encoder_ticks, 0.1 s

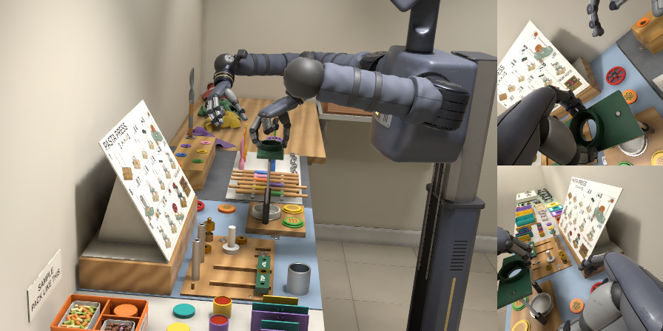R joints 74 66 -74 90 133 -66 -12, 502 -244 1057, -43 53 -73, 78 62 0, 89, tips 15 -5 124, 24 99 125, 6 99 125, -9 40 66, -21 39 59. L joints 99 1 -95 113 63 -100 105, 409 -77 1035, 1 13 -99, -100 5 0, 56, tips 15 -10 125, 25 -81 126, 7 -81 125, -10 -43 56, -22 -41 51. Torso joints 721. Base. Camera 717 1595 1521, -14 -94 -31, -99 13 6
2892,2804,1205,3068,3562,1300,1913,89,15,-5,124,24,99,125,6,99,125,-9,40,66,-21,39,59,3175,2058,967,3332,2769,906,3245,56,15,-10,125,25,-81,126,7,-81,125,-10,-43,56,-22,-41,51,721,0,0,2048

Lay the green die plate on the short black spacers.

2892,2804,1205,3068,3562,1300,1913,89,15,-4,124,23,98,125,6,99,125,-9,41,66,-21,39,59,3164,2055,955,3332,2757,910,3251,41,19,-48,116,22,-61,122,6,-61,120,-11,-43,56,-22,-42,51,721,0,0,2048
